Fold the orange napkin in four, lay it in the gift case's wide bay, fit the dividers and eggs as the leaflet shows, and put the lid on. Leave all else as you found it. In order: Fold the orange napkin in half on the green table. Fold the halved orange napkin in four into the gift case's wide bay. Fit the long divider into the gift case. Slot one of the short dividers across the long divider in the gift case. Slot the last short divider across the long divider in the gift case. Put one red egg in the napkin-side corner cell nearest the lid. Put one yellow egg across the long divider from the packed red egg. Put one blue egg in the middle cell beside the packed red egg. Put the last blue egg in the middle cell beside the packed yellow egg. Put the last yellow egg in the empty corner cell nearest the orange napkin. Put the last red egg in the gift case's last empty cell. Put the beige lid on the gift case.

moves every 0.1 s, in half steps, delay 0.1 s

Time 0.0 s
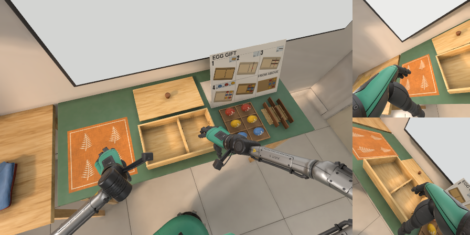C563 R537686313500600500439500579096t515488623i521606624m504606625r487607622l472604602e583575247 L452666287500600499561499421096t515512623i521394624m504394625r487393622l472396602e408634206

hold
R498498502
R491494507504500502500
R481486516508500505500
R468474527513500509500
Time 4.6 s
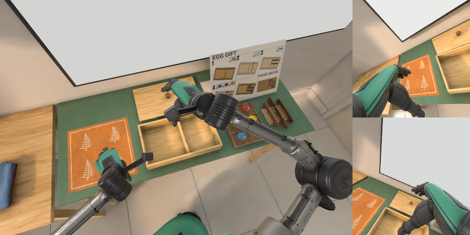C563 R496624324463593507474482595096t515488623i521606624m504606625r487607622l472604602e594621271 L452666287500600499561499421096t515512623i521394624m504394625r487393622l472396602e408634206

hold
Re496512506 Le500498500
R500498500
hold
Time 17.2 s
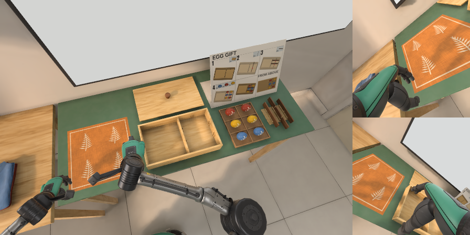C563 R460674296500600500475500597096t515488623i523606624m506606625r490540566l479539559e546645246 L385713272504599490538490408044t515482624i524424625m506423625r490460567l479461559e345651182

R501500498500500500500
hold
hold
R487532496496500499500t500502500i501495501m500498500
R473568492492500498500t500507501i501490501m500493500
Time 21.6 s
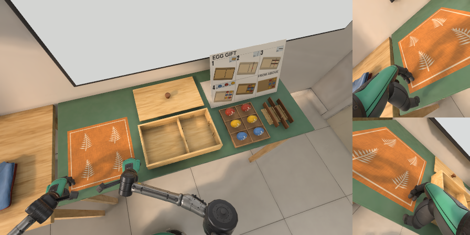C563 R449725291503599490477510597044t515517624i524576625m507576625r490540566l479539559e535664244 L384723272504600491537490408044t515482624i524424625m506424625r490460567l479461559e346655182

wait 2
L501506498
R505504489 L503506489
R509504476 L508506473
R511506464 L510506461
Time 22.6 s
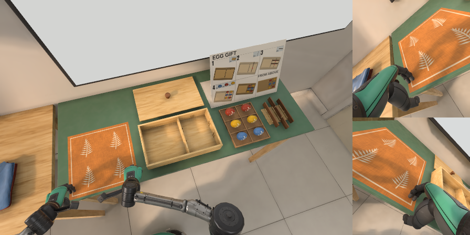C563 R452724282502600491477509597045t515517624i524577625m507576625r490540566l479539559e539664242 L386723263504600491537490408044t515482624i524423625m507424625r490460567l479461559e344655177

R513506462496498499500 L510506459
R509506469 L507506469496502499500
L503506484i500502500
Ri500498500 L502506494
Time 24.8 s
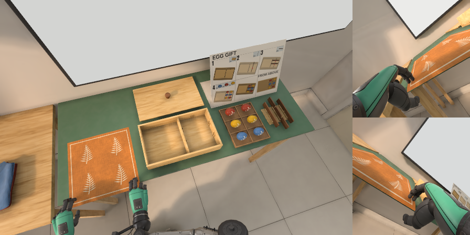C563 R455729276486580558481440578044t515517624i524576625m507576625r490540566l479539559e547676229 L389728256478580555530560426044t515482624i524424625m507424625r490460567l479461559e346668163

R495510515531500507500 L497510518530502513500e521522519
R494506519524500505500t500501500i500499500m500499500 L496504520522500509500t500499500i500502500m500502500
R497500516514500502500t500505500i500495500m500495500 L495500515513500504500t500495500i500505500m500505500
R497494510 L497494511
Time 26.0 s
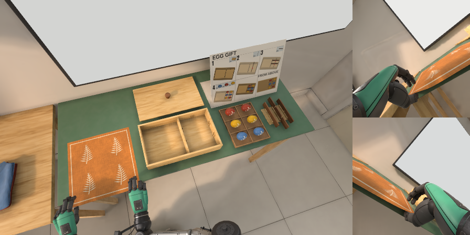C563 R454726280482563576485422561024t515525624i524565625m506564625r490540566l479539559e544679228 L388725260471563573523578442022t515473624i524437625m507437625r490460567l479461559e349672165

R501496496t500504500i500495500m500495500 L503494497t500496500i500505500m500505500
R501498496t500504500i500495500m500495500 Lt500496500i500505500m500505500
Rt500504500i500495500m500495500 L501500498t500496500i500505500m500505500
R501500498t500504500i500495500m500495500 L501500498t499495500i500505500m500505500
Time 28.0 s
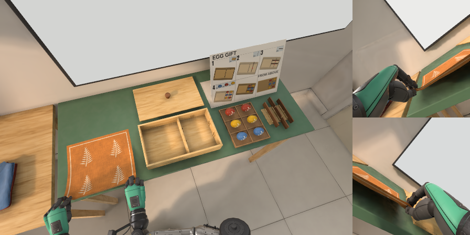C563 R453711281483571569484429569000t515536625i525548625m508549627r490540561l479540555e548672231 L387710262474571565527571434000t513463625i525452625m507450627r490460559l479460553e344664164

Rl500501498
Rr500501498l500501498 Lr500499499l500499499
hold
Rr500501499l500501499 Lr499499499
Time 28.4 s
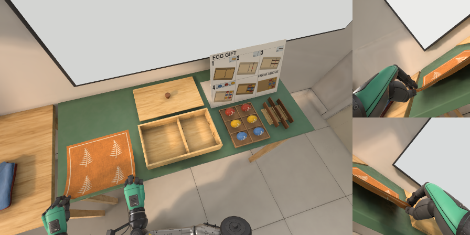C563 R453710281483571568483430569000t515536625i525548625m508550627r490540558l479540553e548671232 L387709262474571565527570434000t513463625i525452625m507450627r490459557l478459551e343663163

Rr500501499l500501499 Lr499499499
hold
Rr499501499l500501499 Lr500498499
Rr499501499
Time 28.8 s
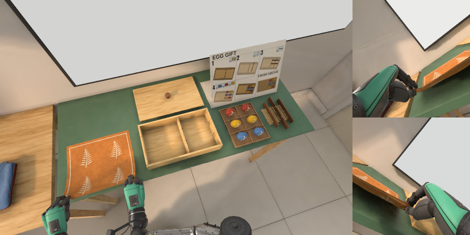C563 R453710281483571568483430569000t515536625i525548625m508550627r490542556l478542551e548671232 L387709262474571565527570434000t513463625i525452625m507450627r490457556l478458551e343663163

hold
Rr500502499
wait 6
R498468512496500499500 L497468511496500499500
R495436524492500498500 L493436525494500498500
R491416531490500499500 L490414533492500498500
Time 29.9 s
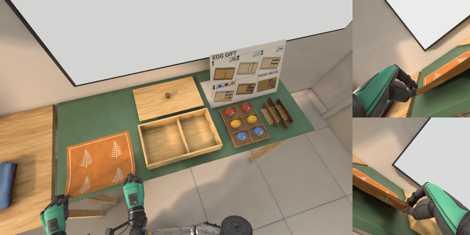C563 R453706283484572567483431570000t515536625i525548625m508550627r490543556l478542551e549670232 L387704264474572564527569433000t513463625i525452625m507450627r490457556l478458551e343662164

R488412532490500499500e498464527 L492410533490502497500e485460514
R490406533490500497500e495460530 L492406535490502497500e487456517
R490406533490500497500e494462527 L490404534490500497500e490460518
R491406529490500497500e490464526 L491404531490500497500e494462519
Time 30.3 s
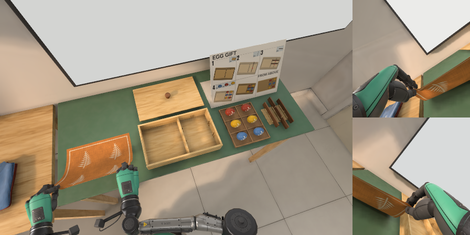C563 R450685291485578561482438576000t515536625i525548625m508550627r490543556l478542551e548661239 L385683272477578558529563427000t513463625i524452625m507450627r490457556l478458551e340652167

R492404527490500497500e488462528 L492404527491500495500e496462522
R493402525490500497500 L493402525491500495500
R493402523489500497500 L491402524490500497500
R494402521488500498500 L491402524490500497500
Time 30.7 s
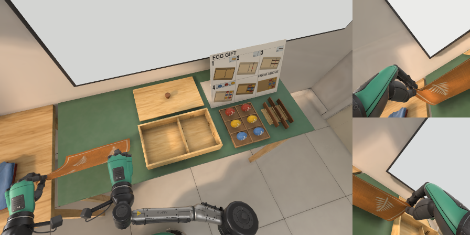C563 R449664296487583554481444581000t515536625i525548625m508550627r490543556l478542551e544653245 L383663277479583552530556423000t513463625i524452625m507450627r490457556l478458551e339645172

R496404522490500499500e478456525 L493406523490500497500
R496416520492500498500 L494416519492498498500
R495434515494500498500 L495432515494498498500
R498462508 L497462510496500499500
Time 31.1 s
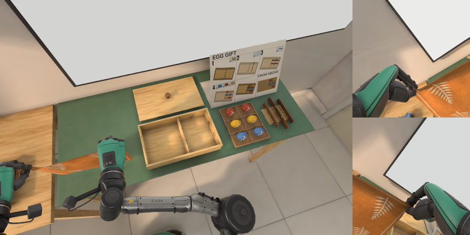C563 R448648300488586549480449584000t515536625i525548625m508550627r490543556l478542551e540647248 L382647280481586548532551420000t513462625i524452625m507450627r490457556l478458551e340639177

hold
R500498500500500500500
hold
hold
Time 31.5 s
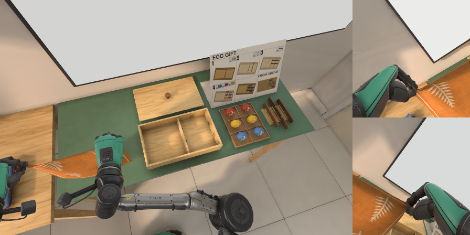C563 R447645300488587548480450584000t515536625i525548625m508550627r490543556l478542551e538645250 L382644281481587547532550419000t513462625i524452625m507450627r490457556l478458551e341638179

hold
B500496505
B499489514
B498480524
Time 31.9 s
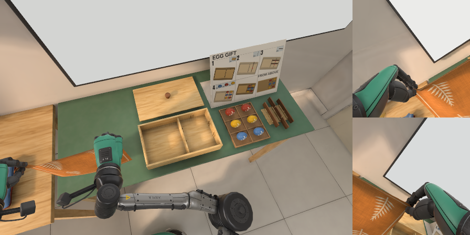C563 R446645300488587548479450584000t515536625i525548625m508550627r490543556l478542551e539645250 L381644281481587546533550420000t513462625i524452625m507450627r490457556l478458551e341638179

B497473533
B497466542
L504498500 B497460550
R502500501 B497454557
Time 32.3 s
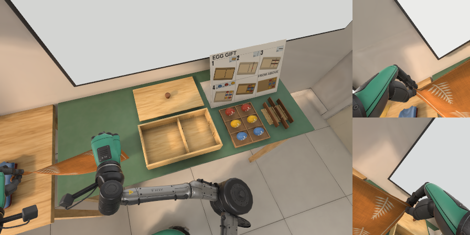C563 R444645301483587547470450581000t515536625i525548625m509550627r490543556l478542551e540645259 L381643274476586544541550424000t513462625i524452625m507450627r490457556l478458551e350638169

B497450563
B497446568
B497443571
B496441573
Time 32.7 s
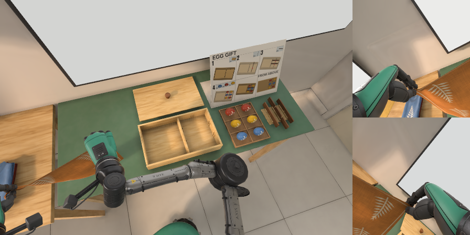C563 R437645300474587543455450574000t515537625i525548625m509550627r490543556l478542551e540645277 L381644262468586539555550433000t513462625i524452625m507450627r490457556l478458551e370638154

B496440574
B497441573
B497442571
B497445568
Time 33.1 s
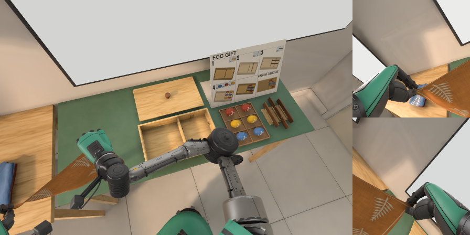C563 R431645299465587536440450563000t515536625i525548625m509550627r490543556l478542551e536645299 L385643249460586531568550446000t513462625i524452625m507450627r490457556l478458551e397638142

B497448564
B497453558
B497459552
B497465544
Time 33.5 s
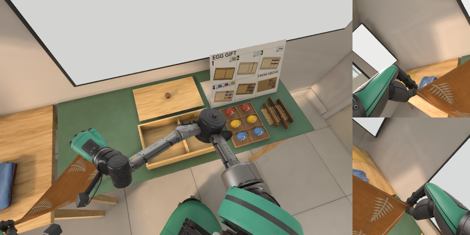C563 R426645297459587528429450550000t515536625i525548625m509550627r490543556l478542551e527645319 L390643239455586522577550461000t514462625i524452625m507450627r490457556l478458551e427638135

B497472535
B498479526
B499487516
B499494507
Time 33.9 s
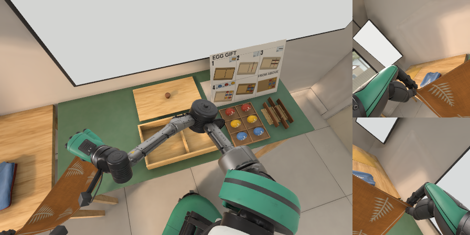C563 R423645295457587525425450544000t515536625i525548625m509550627r490543556l478542551e523645325 L392643235453586519580550467000t514462625i524452625m507450627r490457556l478458551e436638134

hold
hold
hold
hold
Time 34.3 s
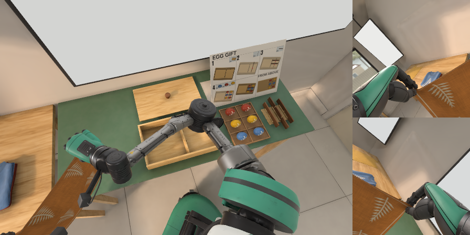C563 R423645295457587525425450543000t515536625i525548625m509550627r490543556l478542551e523645326 L392644234453586518580550468000t514462625i524452625m507450627r490457556l478458551e438638134

hold
hold
hold
hold
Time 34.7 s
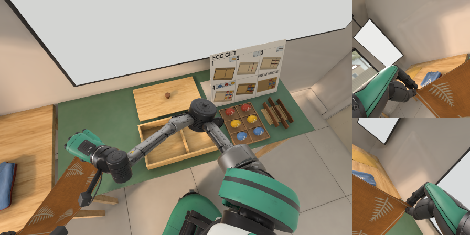C563 R423645295457587525425450543000t515536625i525548625m509550627r490543556l478542551e523645326 L392644234453587518580550468000t514462625i524452625m507450627r490457556l478458551e438638134

R505500524501492502500 L526500516501498502500
R512500550502484504500 L552500532502494504500
R515500566502480504500 L568500542502494504500
R516500568503478505500 L570500546502494504500
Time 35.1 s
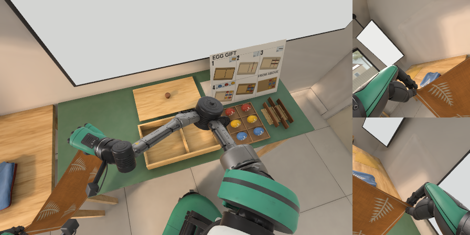C563 R424645301454586522423449537000t515536625i525548625m509550627r490543556l478542551e529645329 L399644238452586518580552471000t514462625i524452625m507450627r490457556l478458551e437638138

R514500564503478505500 L569502544502492504500e484498571
R513502561502480504500 L566502543502492504500
R510500560500480504500 L565500546500494504500
R510500560500480504500 L566500547500494504500
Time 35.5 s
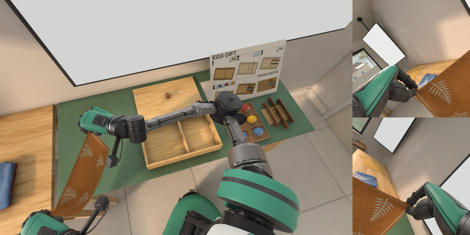C563 R426646316448584515419446523000t514536625i525548625m509550627r490543556l478542551e548643334 L415644249448584516580555476000t514462625i524452625m507450627r490457556l478458551e433639156

R512500559500480504500e554476504 L566502547500492504500
R512502555500480504500 L565502546502492504500e506490584
R511500548501480506500 L561500546e508458574
R509500545500482504500 L557500543501496502500e510402564
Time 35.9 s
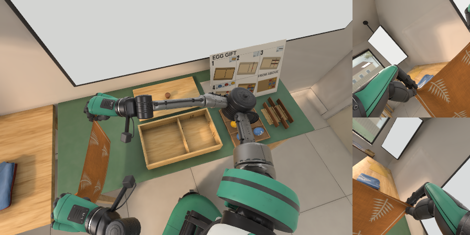C563 R428646326444583508418444512000t514536625i525548625m509550627r490543556l478542551e556639334 L427644258445582515580557480000t514462625i524452625m507451627r490457556l478458551e433638170

R509500545500484504500 L555502542499494503500e522368567
R510500547500482504500 L556500546499494503500e539372572
R511500548500482504500e509496500 L560500548501494502500e552400577
R510500547500482504500e502506499 L563500549501494502500e561424577
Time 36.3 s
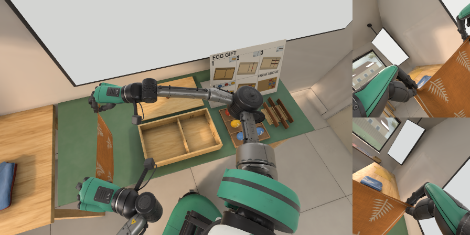C563 R430646335441581501419441501000t514536625i524548625m509550627r490543556l478542551e560637334 L439644268442580512578560483000t514462625i524452625m507450627r490457556l478458551e438615185

R507498541500482504500e497510499 L557498547501494502500e560444571
R508500534500484504500 L550498542501494502500e555462560
R504500522501490502500 L534500528e538480539
R502500508501496502500
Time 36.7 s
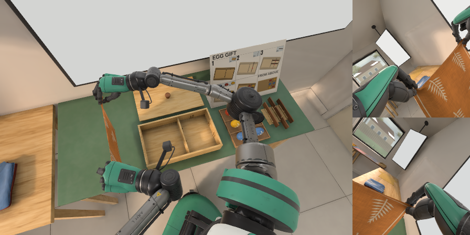C563 R432646344439579493421439492000t514536625i524547625m509550627r490543556l478542551e560639334 L451645279439579510578562488000t514462625i524452625m507451627r490457556l478458551e452601203

hold
hold
hold
hold
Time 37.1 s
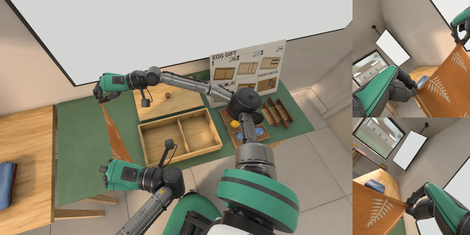C563 R431646344439579493422438491000t514536625i524547625m509550627r490543556l478542551e560639334 L451645278440579510578561488000t514462625i524452625m507451627r490457556l478458551e452601203

L503500501
R501498502 L503498501
hold
hold
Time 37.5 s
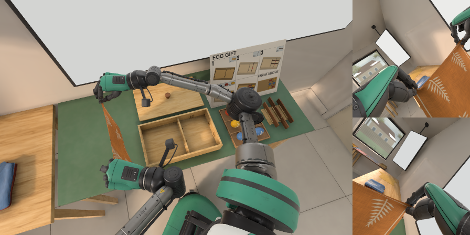C563 R432646344439579493422438491000t514536625i524547625m509550627r490543556l478542551e560639334 L451644279440579510578561487000t514462625i524452625m507450627r490457556l478458551e452601203

hold
hold
hold
hold
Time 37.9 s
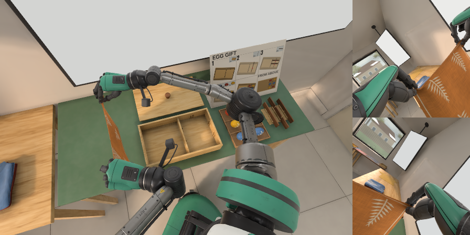C563 R432646344439579493422438491000t514536625i524547625m509550627r490543556l478542551e560639334 L451644279440579510578561487000t514462625i524452625m507450627r490457556l478458551e452601203

hold
hold
hold
hold
hold
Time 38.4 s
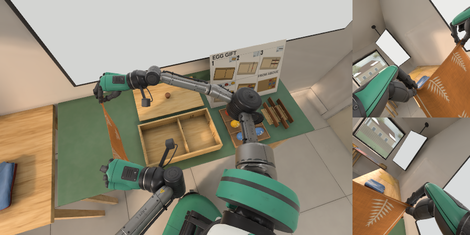C563 R432646344439579493422438491000t514536625i524547625m509550627r490543556l478542551e560639334 L451644279440579510578561487000t514462625i524452625m507450627r490457556l478458551e452601203

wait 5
R499502498 L497504499
R486520494 L484520495498500501500
R469538491499498498500 L470536490e476538492
R454542489501498497500 L458540488
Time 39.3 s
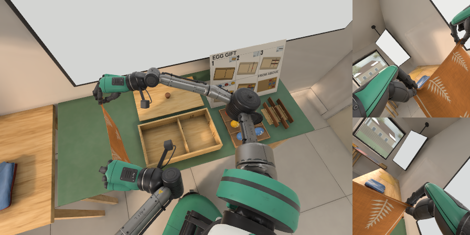C563 R430649343439579493422438491000t514536625i524547625m509550627r490543556l478542551e559639334 L449647278439579510578562487000t514462625i524452625m507451627r490457556l478458551e451602203

R446534487 L447536484e479510475
R445524483501500497500 L442526482499500498500e481494467
R442516482 L442516482e479496463
R440512483501502497500 L441514480500500496500e478500460
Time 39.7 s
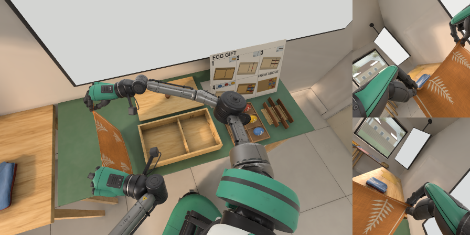C563 R418656340441580492421440490000t514536625i524547625m509550627r490543556l478542551e549644333 L438654275440579509578561487000t514462625i524452625m507450627r490457556l478458551e446606197

R440516483501502497500 L441516480
R443522484501500497500 L442524482498500496500
R445530485503500496500 L447532484498500496500
R451536487503500496500 L451536487500500496500
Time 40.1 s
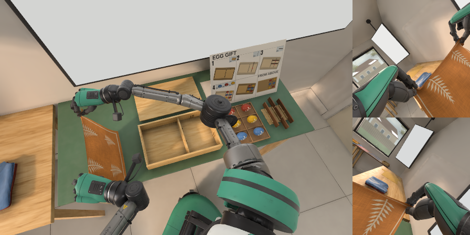C563 R406660336443582492419442490000t514536625i524547625m509550627r490543556l478542551e536646331 L425659271442581509580559487000t514462625i524452625m507450627r490457556l478458551e442607189

R453540488500502496500 L455542487499502494500
R455544487500502496500 L455546487
R455544487502500495500 L455546487500500496500
R456548488502500495500 L457546486499500494500
